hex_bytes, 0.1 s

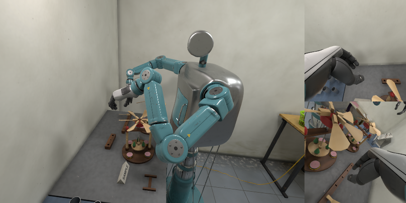R -131 579 1167, 1 100 3, 7 3 -100, 10, tips 15 29 125, 15 65 126, 6 43 74. L -126 356 662, -16 88 44, 94 0 35, 31, tips 15 -23 125, 22 -69 125, 4 -70 125. Base. Camera 784, 3 44 90, 100 -7 0

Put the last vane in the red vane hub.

7D17AA90A7F37FF83BE65800800800800800800800800800800800800800800800AAE800800800800800800800800800800800800
